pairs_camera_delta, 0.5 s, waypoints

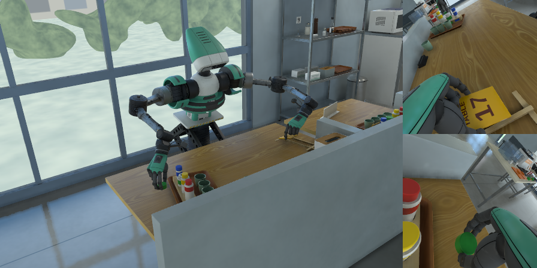R -177 227 1625, 5 92 39, -35 38 -86, 34, tips 15 21 124, 24 70 125, 7 71 125, -10 42 56, -22 41 51. L 514 11 2092, -8 86 51, 77 -27 58, 45, tips 15 -5 124, 15 -86 125, 6 -44 63, -10 -41 57, -22 -41 52. Base. Camera 913, -6 -92 -39

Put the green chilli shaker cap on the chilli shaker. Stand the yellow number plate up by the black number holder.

R: position x=+74 y=-73 z=+40 rotation rx=+1.1 ry=+12.9 rz=+5.4 grip=-15 thumb thumb_x=+2 thumb_y=+15 thumb_z=-3 index index_x=-1 index_y=-8 index_z=-2 middle middle_x=+0 middle_y=-7 middle_z=-2 ring ring_x=+0 ring_y=+2 ring_z=-1 little little_x=+0 little_y=+0 little_z=+0 | L: position x=-50 y=+33 z=-104 rotation rx=-17.2 ry=+7.4 rz=-10.2 grip=-15 thumb thumb_x=+0 thumb_y=-9 thumb_z=+0 index index_x=+1 index_y=+9 index_z=+0 middle middle_x=+0 middle_y=+0 middle_z=+0 ring ring_x=+0 ring_y=-2 ring_z=-1 little little_x=+0 little_y=-1 little_z=-1 | base forward=+0 left=+0 turn_left=+0.0
